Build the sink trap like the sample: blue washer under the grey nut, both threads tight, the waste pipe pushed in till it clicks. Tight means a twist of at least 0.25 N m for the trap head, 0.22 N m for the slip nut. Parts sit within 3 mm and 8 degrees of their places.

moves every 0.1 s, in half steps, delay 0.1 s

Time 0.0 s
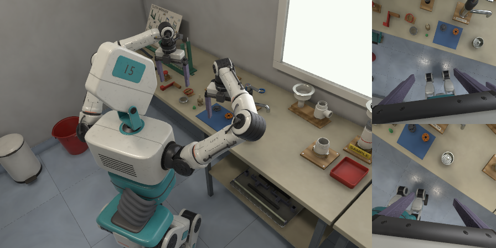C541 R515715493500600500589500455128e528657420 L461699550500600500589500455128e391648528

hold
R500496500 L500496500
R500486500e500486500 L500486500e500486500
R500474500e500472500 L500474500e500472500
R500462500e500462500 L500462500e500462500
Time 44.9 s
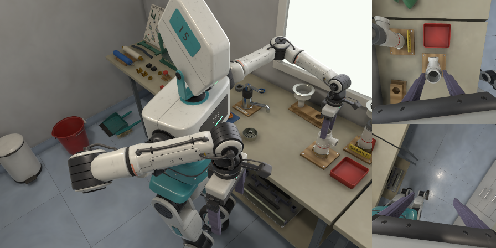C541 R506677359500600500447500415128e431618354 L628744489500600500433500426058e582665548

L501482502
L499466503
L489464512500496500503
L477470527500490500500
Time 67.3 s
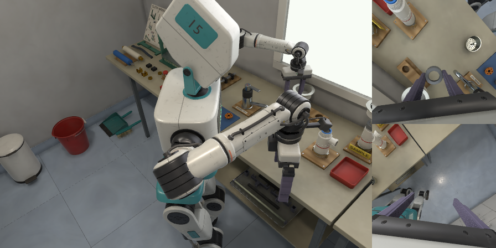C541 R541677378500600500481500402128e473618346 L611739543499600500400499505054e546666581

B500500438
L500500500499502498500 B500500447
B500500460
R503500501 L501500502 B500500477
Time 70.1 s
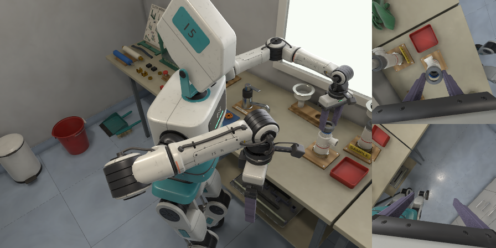C541 R525677367500600500464500407128e453618348 L628735489500600500407500464054e578664546

L501528497500504500500
L501526497500516500500
L500516500500528500500
L498510501500534500500
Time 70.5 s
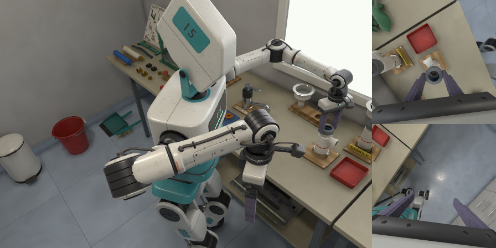C541 R525677367500600500464500407128e453618348 L628739489500600500403500475054e578666545

L500512500500534500500
L500510500500532500500
L499508498500536500500e498494501
L499508498500566500500
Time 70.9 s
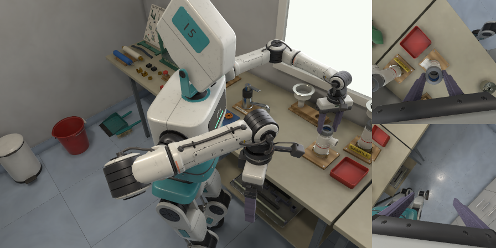C541 R525677368500600500464500407128e453618348 L628741489500600500400500501054e578666545

L499510498500596500500
L499510498500610500500
L499508498500614500500
L499508498500614500500
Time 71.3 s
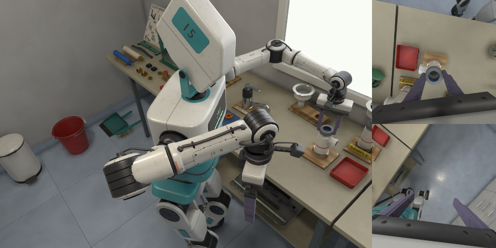C541 R525677368500600500464500407128e453618348 L628741489500600500430500571054e578667545

L499508498500614500500
L499508498500614500500
L499508498500614500500e500500500
L499508498500614500500e500498500
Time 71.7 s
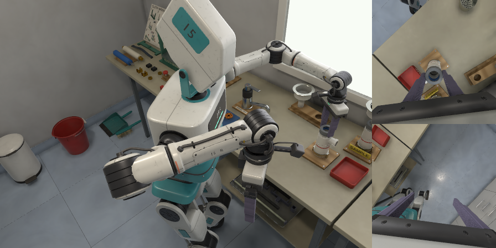C541 R525677368500600500464500407128e453618348 L628741489500600500508500600054e578667545

L499508498500614500500
L499508498500614500500
L499508498500614500500
L499508498500614500500
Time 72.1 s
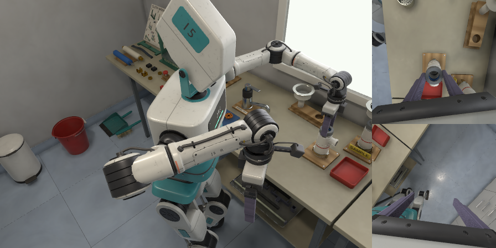C541 R525677368500600500464500407128e453618348 L628741489500600500574500567054e578668545

L499508498500614500500
L499508498500614500500
L500508500500614500500e500500500
L500508500500614500500e500498500
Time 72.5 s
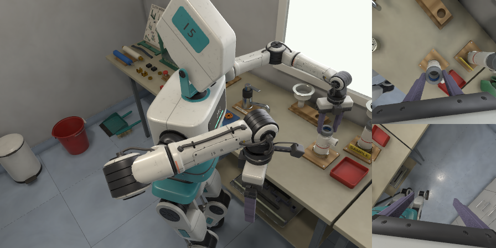C541 R525677368500600500464500407128e453618348 L628741489500600500597500478054e578668545

L499508498500614500500e500502500
L499508498500614500500e500504500
L499508498500614500500e500504500
L499508498500614500500e500504500
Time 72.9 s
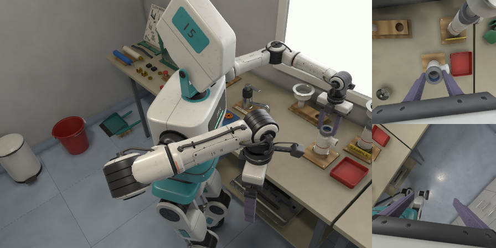C541 R525677368500600500464500407128e453618348 L628741489500600500547500412054e578668545

L499508498500614500500e500502500
L499508498500614500500
L499508498500610500500
L499508498500590500500
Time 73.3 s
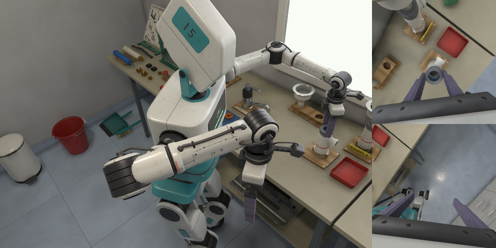C541 R525677368500600500464500407128e453618348 L628741489500600500465500406054e578669545

L499508498500566500500
L499508498500536500500
L499508498500512500500
hold
